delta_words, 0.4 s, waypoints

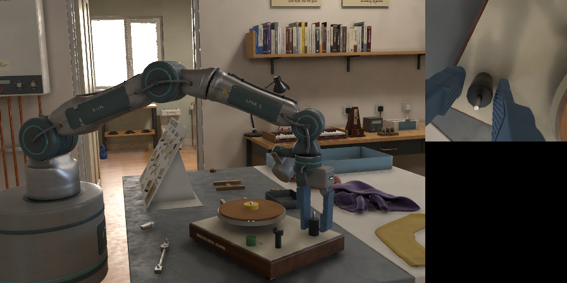R 223 385 1039, 0 100 0, -75 0 66, 37. Base. Camera 460, 0 16 99, 100 3 0

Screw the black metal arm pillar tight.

R left 3 near 12 ccw 45 B500500500
